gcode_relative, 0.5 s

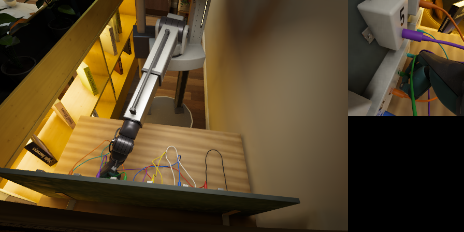R 784 -334 52, 55 19 -82, -19 -92 -34, 0, tips 18 36 104, 20 57 103, 7 34 79, -8 30 72, -18 31 64. Base. Camera 1011 -161 899, -57 15 -81, 12 99 9

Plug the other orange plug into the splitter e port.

G91 G1 X5.4 Y0.3 Z-1.3 A0.0 B0.0 C0.0 S0.2
M100 (thumb) 0.4 2.6 -2.2
M100 (index) 0.8 -3.1 -2.8
M100 (middle) 0.0 -1.0 -1.1
M100 (ring) 0.1 -0.5 -1.3
M100 (little) 0.3 0.1 -2.4
